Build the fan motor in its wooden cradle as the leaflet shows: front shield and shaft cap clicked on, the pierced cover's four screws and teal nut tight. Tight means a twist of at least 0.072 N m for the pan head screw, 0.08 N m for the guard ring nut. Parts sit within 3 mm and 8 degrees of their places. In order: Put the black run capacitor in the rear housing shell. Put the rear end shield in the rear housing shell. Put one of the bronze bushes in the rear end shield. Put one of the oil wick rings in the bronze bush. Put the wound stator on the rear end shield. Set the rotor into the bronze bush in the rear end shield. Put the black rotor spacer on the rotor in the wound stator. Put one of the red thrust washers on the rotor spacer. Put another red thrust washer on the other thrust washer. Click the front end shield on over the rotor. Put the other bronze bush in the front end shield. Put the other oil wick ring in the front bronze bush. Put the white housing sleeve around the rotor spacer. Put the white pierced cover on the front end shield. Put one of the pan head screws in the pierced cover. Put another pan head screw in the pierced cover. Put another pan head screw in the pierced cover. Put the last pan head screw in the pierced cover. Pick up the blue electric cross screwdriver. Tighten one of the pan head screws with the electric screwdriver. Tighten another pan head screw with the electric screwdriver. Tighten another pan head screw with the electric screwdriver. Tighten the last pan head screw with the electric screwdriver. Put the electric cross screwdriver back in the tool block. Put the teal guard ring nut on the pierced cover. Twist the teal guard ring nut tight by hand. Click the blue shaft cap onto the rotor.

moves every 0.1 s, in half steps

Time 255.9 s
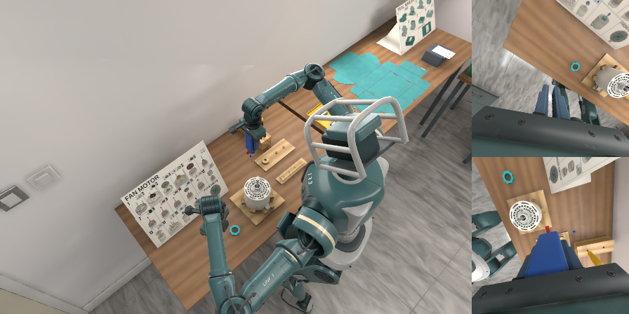C555 R503770449501600501435500576042e563718497 L470774358501600500548500588009e486734285

R503512382500500502500
R504522394
R502532432
R500538472
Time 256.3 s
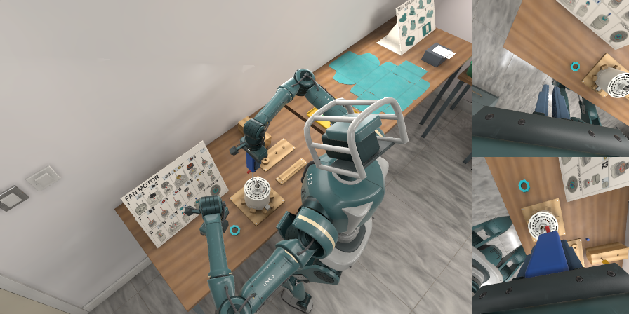C555 R504774431500600501435499576042e552718488 L470774358500600500548500588009e486734285

R500526496
hold
hold
hold
R500498502
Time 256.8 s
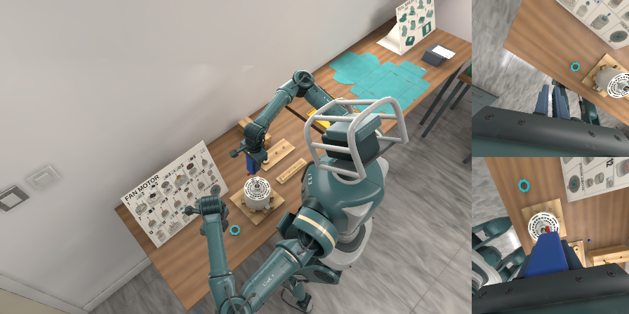C555 R504778430500600501435499576042e552719488 L470774358500600500548500588009e486734285

hold
hold
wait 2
R502502502
R502508504
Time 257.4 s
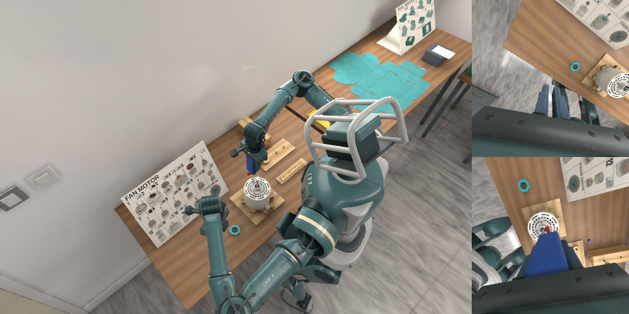C555 R504778430500600501435499576042e552720489 L470774358500600500548500588009e486734285

R502510504
R500510502
R500510500
R500508500
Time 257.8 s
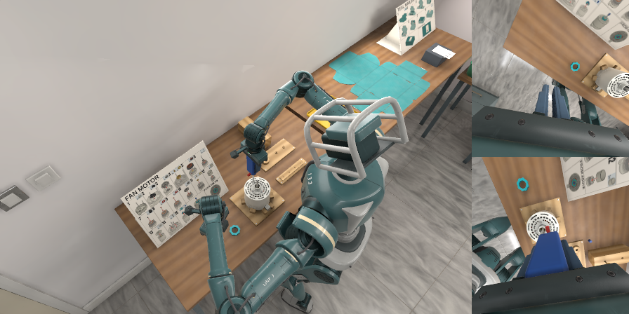C555 R504780431500600501435499576042e552721489 L470774358500600500548500588009e486734285

hold
R500506500
hold
hold
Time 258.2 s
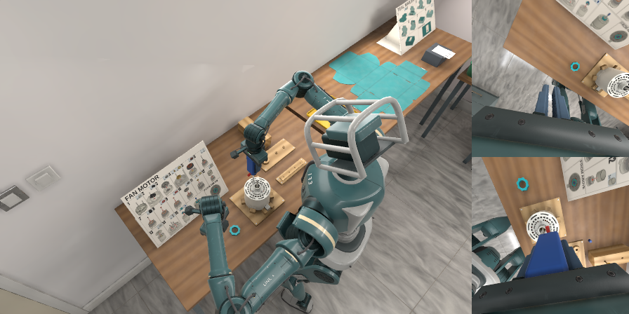C555 R504780431500600501435499576042e552721489 L470774358500600500548500588009e486734285

hold
hold
R500508500
hold
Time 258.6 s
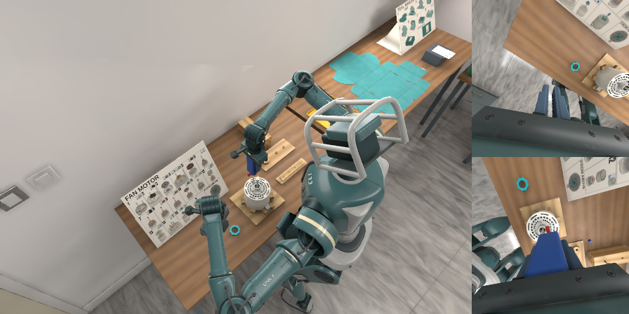C555 R504781431500600501435499576042e552721489 L470774358500600500548500588009e486734285

hold
R500508500
hold
hold
